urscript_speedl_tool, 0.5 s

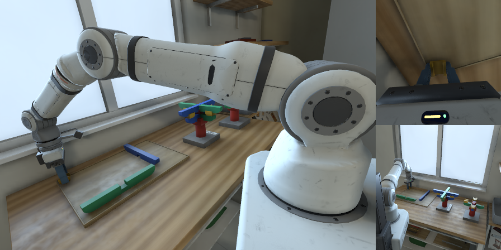R -484 346 527, 0 100 0, 55 0 -84, 33. Base. Camera 371, -4 35 94, 99 11 0

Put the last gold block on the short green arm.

speedl(in_tool([0.115, 0.004, -0.108, 0.00, 0.00, -0.02]), a=5)
rq_move(252)
set_base([0.000, 0.000, 0.000])
